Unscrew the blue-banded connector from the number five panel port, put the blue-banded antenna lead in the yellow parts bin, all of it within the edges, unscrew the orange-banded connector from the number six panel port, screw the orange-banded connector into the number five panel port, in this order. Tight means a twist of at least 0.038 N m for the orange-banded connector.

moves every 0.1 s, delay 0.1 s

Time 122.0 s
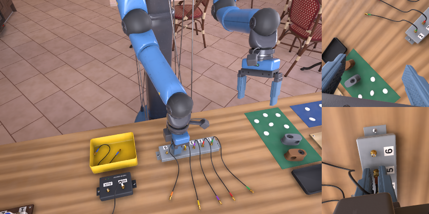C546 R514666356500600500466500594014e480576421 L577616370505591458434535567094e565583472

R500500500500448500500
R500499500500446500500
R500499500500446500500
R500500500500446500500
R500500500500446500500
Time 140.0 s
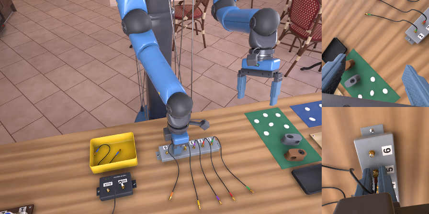C546 R514666356500600499475501597014e480576422 L577616370505591458434535567094e565583472

R499500501500453500500
R500500501500448500500
R500500500500446501500
R500500500500446501500
R500499500500446500500
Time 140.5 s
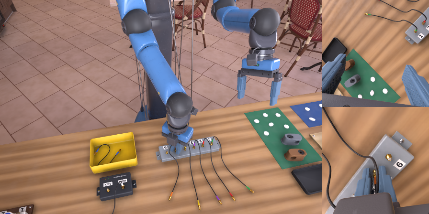C546 R514666356500600500409500542014e480576422 L577616370505591458435535567094e565583472

R500499500500446500500
R500500500500446500500
R500500500500445500500
R500500500500445500500
R500500500500446501500
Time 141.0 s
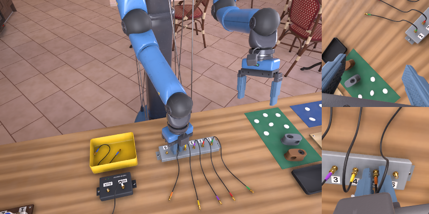C546 R514666356500600500419500442014e480576421 L577616370505591458434535567094e565583472

R500499500500446501500
R500499501500448500500
R500500501500453500500
R499500500500464500500
R500499500500482500500
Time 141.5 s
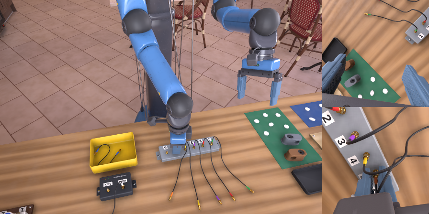C546 R514666356500600500505500400014e480576421 L577616370505591458434535567094e565583472

hold
hold
R500500500
R500500500500500500493
hold
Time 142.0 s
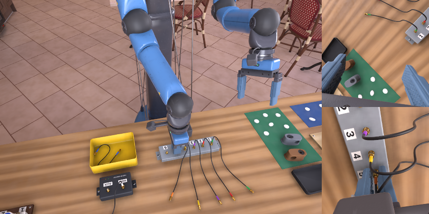C546 R514666356500600500520500402014e481576421 L577616370505591458434535567094e565583472

hold
hold
hold
hold
R500500500500502500500
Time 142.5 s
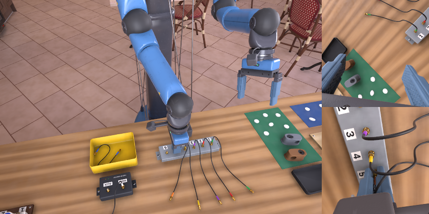C546 R514666356500600500521500402008e481576421 L577616370505591458434535567094e565583472

R500500500500516500497
R500500500500532500500
R500500500500544500500
R500500500500551500500
R500500500499554500500
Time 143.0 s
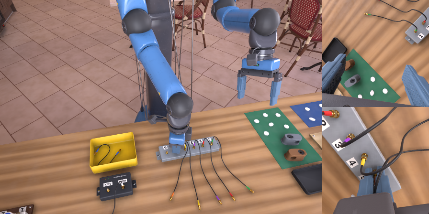C546 R514666356500600500477500403008e481576421 L577616370505591458435535567094e565583472

R500500500499554500500
R500500500500554499500
R500500500500555499500
R500500500500554500500
R500500500500554500500
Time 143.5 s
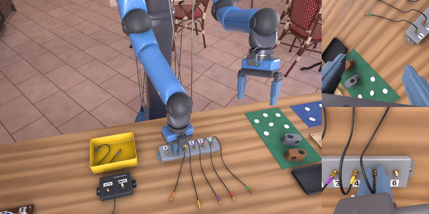C546 R514666356500600499402500481008e480576421 L577616370505591458435535567094e565583472

R500500500500554500500
R500500500500554499500
R500500500500554499500
R500500500500554500500
R500500500500549500500
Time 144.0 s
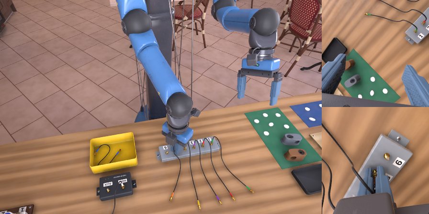C546 R514666356500600500427500568008e480576421 L577616370505591458435535567094e565583472

R500500500500542499500
R500500500500525499500
R500500500500509500500
hold
hold
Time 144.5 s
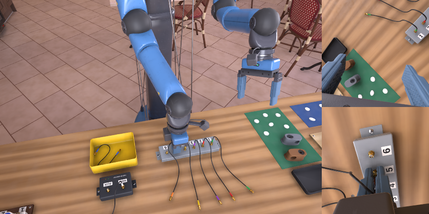C546 R514666356500600500480500598008e480576421 L577616370505591458434535567094e565583472

hold
hold
hold
R500501500
hold
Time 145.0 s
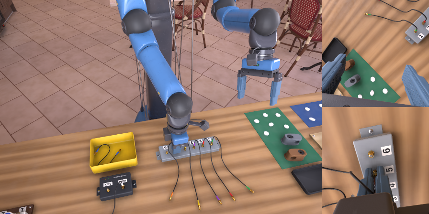C546 R514666356500600500480500598008e480576421 L577616370505591458434535567094e565583472

hold
R500501500500500500506
hold
hold
hold
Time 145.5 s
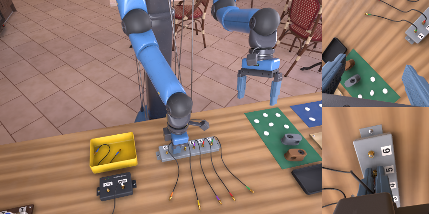C546 R514666356500600500480500598008e480576421 L577616370505591458435535567094e565583472

hold
hold
hold
R500500501500489500500
R500500500500472500500
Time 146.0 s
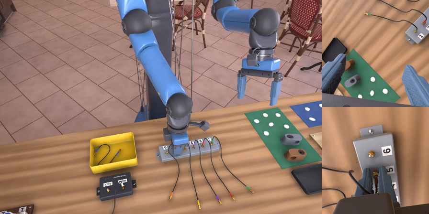C546 R514666356500600500480500598014e480576421 L577616370505591458434535567094e565583472

R500500500500458500500
R500499500500450500500
R500500500500447500500
R500500500500446500500
R500499500499446500500
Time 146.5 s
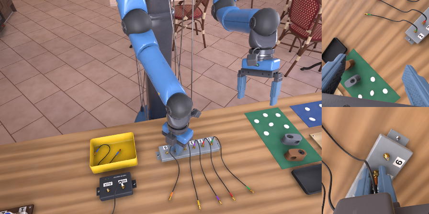C546 R514666356500600500416500554014e480576421 L577616370505591458434535567094e565583472

R500499501499446500500
R500500501500446501500
R500500500500446501500
R500500500500446500500
R500500500500446500500
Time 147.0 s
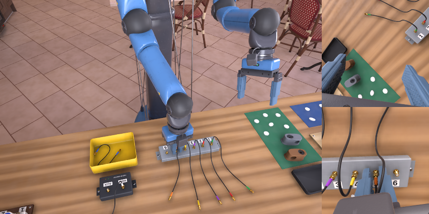C546 R514666356500600500411500455014e481576421 L577616370505591458434535567094e565583472

R500499500500446500500
R500499500500445500500
R500500500500449500500
R500500500499456501500
R500500500499469501500
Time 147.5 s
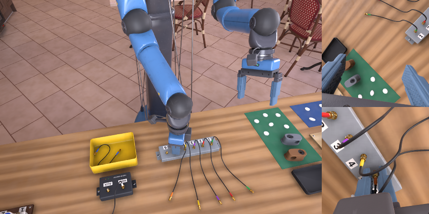C546 R514666356501600500493500400014e481576421 L577616370505591458435535567094e565583472

R500500501500487500500
hold
hold
R500499500500500500500
R500499500500500500493
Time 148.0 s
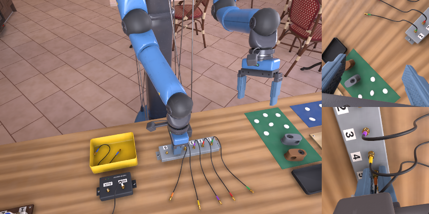C546 R514666356500600500520500402014e480576421 L577616370505591458434535567094e565583472

R500500500
hold
hold
R500500500500502500500
R500500500500516500497
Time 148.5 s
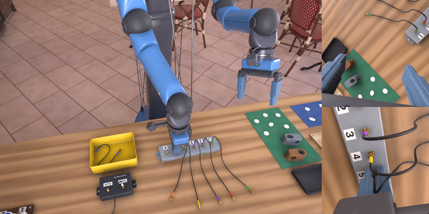C546 R514666356500600500521500402008e481576421 L577616370505591458434535567094e565583472

R500500500500532500504
R500500500500544500500
R500500500500551500500
R500500500500554500500
R500500500500554499500
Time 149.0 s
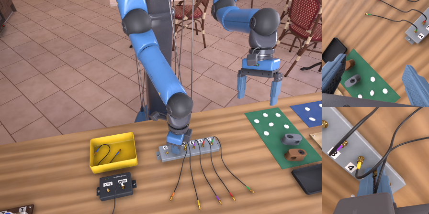C546 R514666356500600500458500409008e481576421 L577616370505591458434535567094e565583472

R500500500500554499500
R500499500500554500500
R500499500500554500500
R500499500500554500500
R500499500500554500500
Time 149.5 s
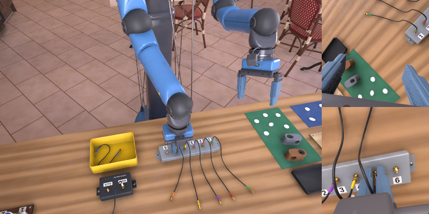C546 R514666356500600500400500491008e481576421 L577616370505591458434535567094e565583472

R500499500500554499500
R500499500500555499500
R500499500500554500500
R500499500500549500500
R500499500500542500500
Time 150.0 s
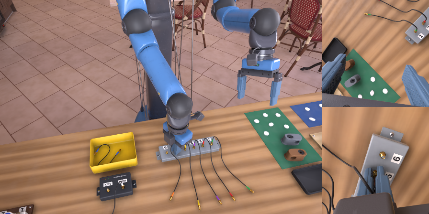C546 R514666356500600500450500587008e481576421 L577616370505591458434535567094e565583472

R500499500500525500500
R500499500500508500500
hold
hold
hold
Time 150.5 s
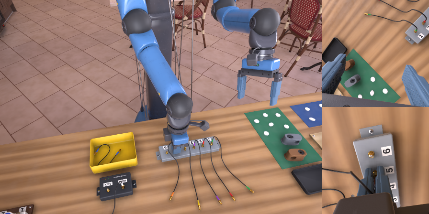C546 R514666356500600500479500598008e481576421 L577616370505591458434535567094e565583472

hold
hold
R500498500
hold
hold
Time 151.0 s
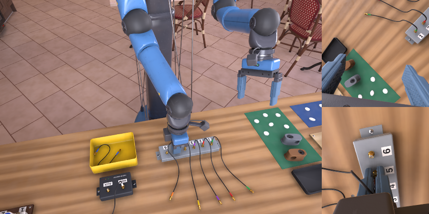C546 R514666356500600500479500598008e481576421 L577616370505591458434535567094e565583472

hold
R500498500500500500510
R500498500500500500506
hold
hold
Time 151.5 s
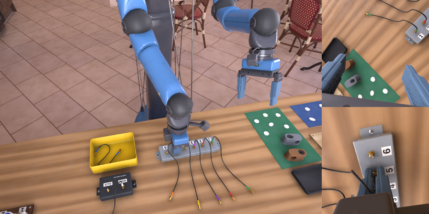C546 R514666356500600500479500598008e481576421 L577616370505591458434535567094e565583472

hold
hold
R500501501500491500500
R500500501500474500500
R500500500500460500500
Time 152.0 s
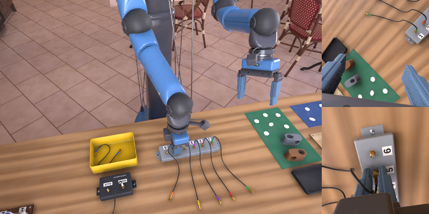C546 R514666356500600500474500596014e481576421 L577616370505591458435535567094e565583472

R500500500500451500500
R500500500500447500500
R500500501500446500500
R500499500500446500500
R500499500500446500500
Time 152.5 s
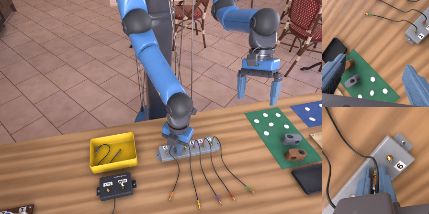C546 R514666356500600500407500537014e481576421 L577616370505591458434535567094e565583472

R500500500500446500500
R499500500500446500500
R500499500500446500500
R500500501500446500500
R500500500500446500500
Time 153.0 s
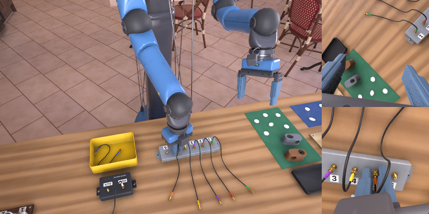C546 R514666356500600500421500439014e480576421 L577616370505591458434535567094e565583472

R500500500500446500500
R500499500499449500500
R500499500499454500500
R500500501500467500500
R500500500500485500500
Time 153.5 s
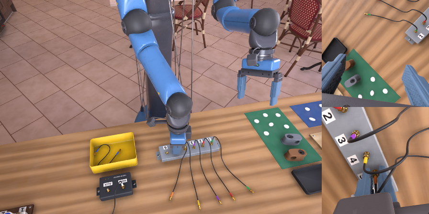C546 R514666356500600500508500400014e480576422 L577616370505591458434535567094e565583472

hold
hold
hold
hold
R500499501500500500494
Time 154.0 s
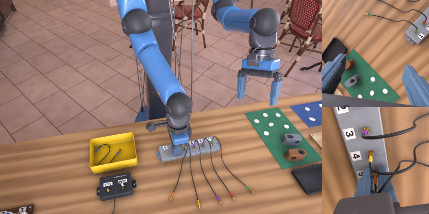C546 R514666356500600500521500402014e480576421 L577616370505591458434535567094e565583472

hold
R500500500
R500500500500500500497
hold
hold
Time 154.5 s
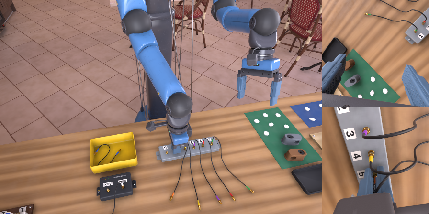C546 R514666356500600500521500402008e480576421 L577616370505591458435535567094e565583472

R500500500500509500500
R500500500500524500500
R500500500500536500500
R500500500500543500500
R500500500500547500500
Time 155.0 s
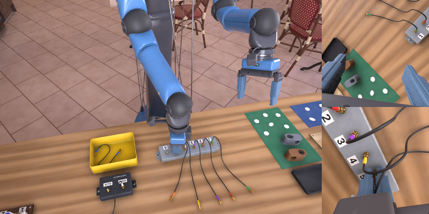C546 R514666356500600500488500401008e480576422 L577616370505591458434535567094e565583472

R500500500500548500500
R500500500500548500500
R500500500500548500500
R500500500500548500500
R500500500500548499500
